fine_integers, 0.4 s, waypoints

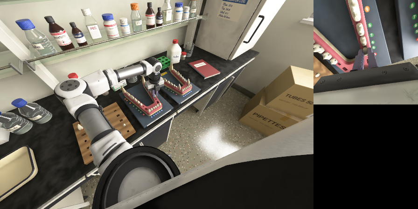R 707 -179 81, 0 0 -100, 13 -99 0, 12. Base. Camera 240 -25 610, 57 -21 -79, -34 -94 0
70708,-17887,8100,-31335,-2097,40,1179,0,0,0

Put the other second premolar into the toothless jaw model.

70757,-17882,6884,-31334,-2105,26,880,-6,13,0
